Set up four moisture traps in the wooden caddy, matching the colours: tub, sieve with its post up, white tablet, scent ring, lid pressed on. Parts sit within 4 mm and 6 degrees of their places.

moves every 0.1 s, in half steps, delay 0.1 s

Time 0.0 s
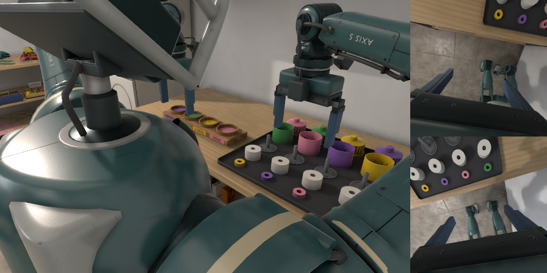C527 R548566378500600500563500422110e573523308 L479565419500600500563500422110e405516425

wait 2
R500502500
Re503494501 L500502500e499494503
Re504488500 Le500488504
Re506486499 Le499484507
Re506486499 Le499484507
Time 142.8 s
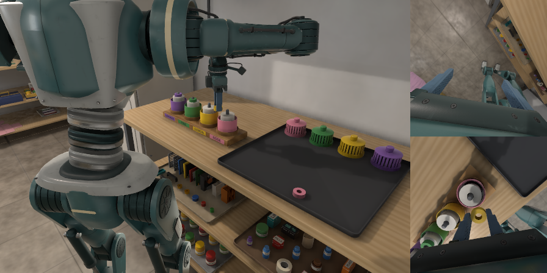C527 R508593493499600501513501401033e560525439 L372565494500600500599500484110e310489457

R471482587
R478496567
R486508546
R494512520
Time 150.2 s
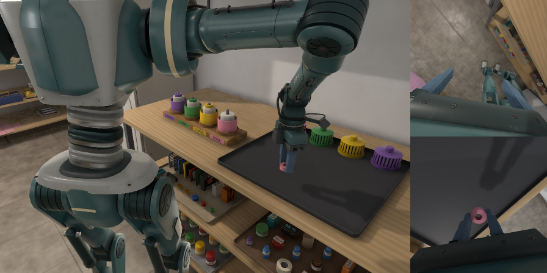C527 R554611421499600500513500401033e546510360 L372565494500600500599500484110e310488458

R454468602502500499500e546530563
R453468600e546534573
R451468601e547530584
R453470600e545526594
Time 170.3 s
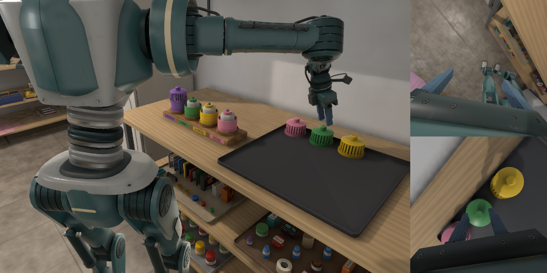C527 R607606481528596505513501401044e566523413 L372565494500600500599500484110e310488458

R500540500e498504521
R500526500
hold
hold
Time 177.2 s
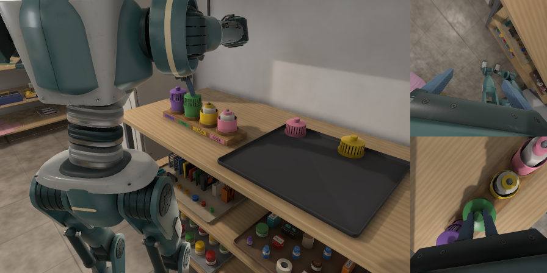C527 R483593533529596504512501401021e522525480 L372564494500600500599500484110e310488458

hold
R499500498
R499496498500500500509
R500478500
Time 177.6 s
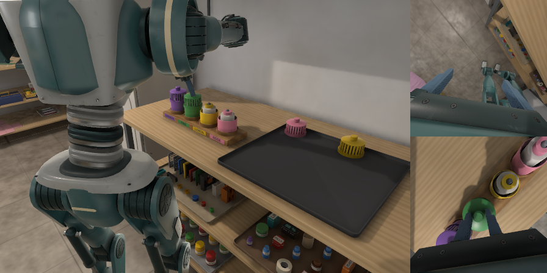C527 R483593533529596504512501401035e522525480 L372565494500600500599500484110e310488458

R505458498
R536454482
R569462464
R589482455
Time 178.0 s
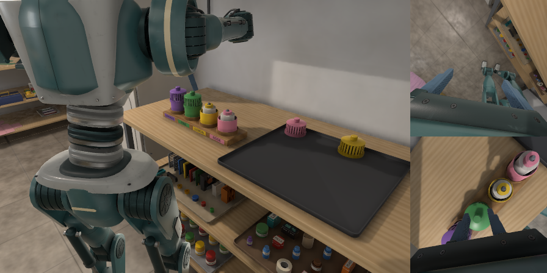C527 R488585530529596505512501401040e526521478 L372565494500600500599500484110e310488458

R598498449500500500504
R600508448
R601512448
R601514446497500499500
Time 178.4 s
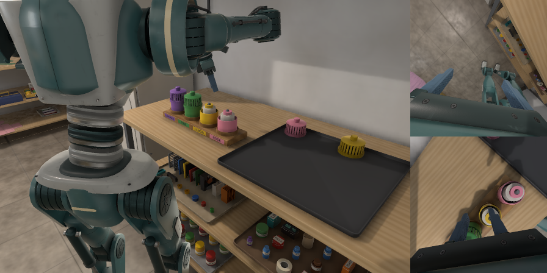C527 R509584520528596505513502401044e543520465 L372565494500600500599500484110e310488458

R601514446
R600512448
R600512448
R601512448
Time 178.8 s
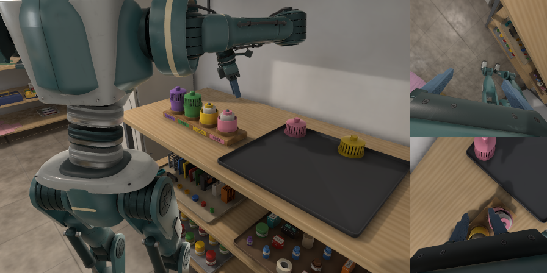C527 R531587509529596505513501401044e556520448 L372565494500600500599500484110e310488458

R599512447
R601512446
R597512447
R600512448
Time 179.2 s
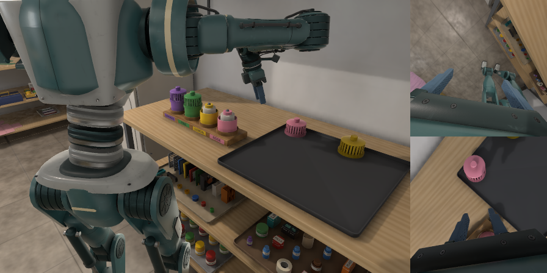C527 R553590498529596505513501401044e564521429 L372565494500600500599500484110e310488458

R601512448500500500500
R598512449
R598512449
R598510449
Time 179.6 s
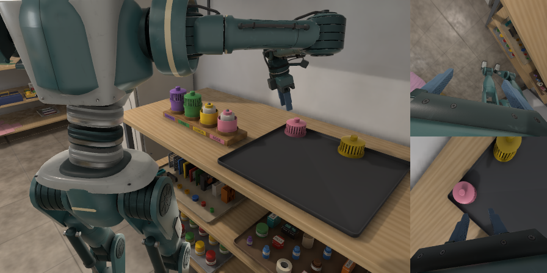C527 R574592487529596505513501401044e566521413 L372565494500600500599500484110e310488458

R599510447
R599512447500500500500
R600512448
R598512449
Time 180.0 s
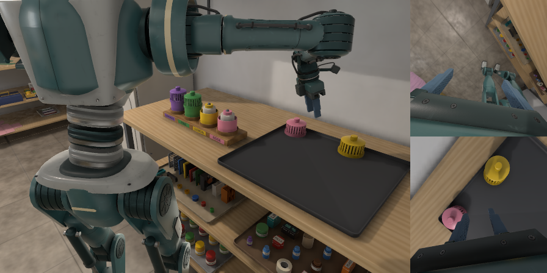C527 R596595476528596505513501401044e566520403 L372565494500600500599500484110e310488458

R598514449
R595518448
R589522453
R568528465
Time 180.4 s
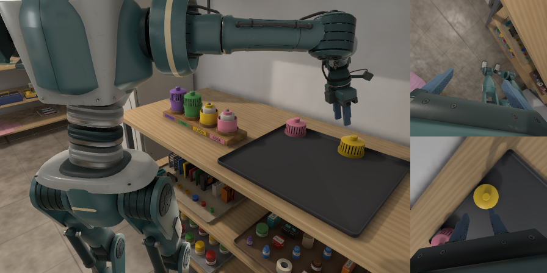C527 R617598465528596505513501401044e565520401 L372565494500600500599500484110e310488458

R545530478
R521520488
hold
hold
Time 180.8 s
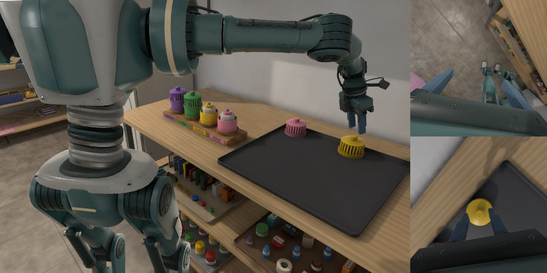C527 R626603461529596505513501401044e566522404 L372565494500600500599500484110e310488458

hold
R499518503
R497536503
R499544503
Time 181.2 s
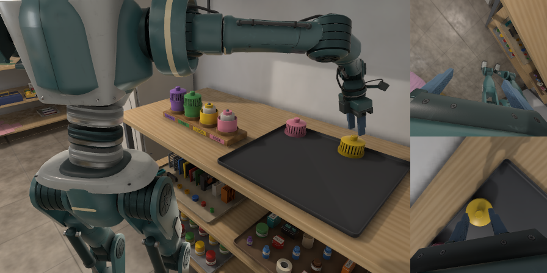C527 R625606461529596505513501401044e566522405 L372565494500600500599500484110e310488458

R500542500
R500526500
hold
R500500500500498500460
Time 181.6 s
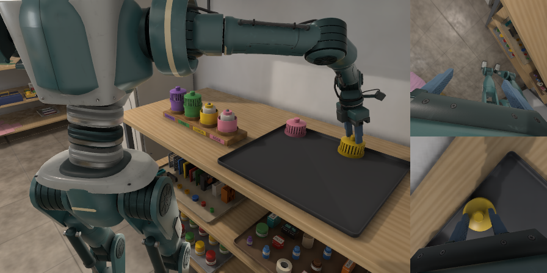C527 R625613461529596505513501401044e566524409 L372565494500600500599500484110e310488458

R500500500498498501460
R500502500500500500460
R500502500500500500467
hold
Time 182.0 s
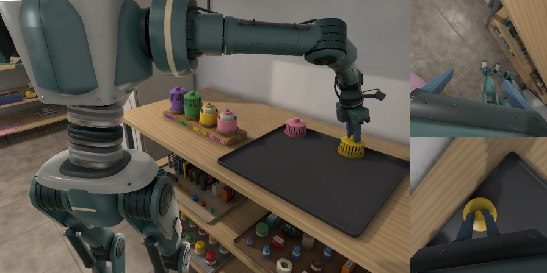C527 R625613461529596505513501401021e566524409 L372565494500600500599500484110e310488458

hold
R498498501
R496480502
R489456505
R462444517
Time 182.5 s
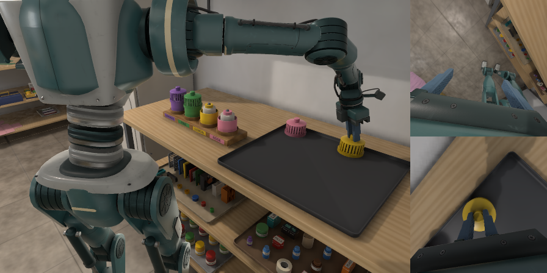C527 R625611461529596505514501401021e566524408 L372565494500600500599500484110e310488458

R433442530
R413452540500502500500
R403464542
R401474543
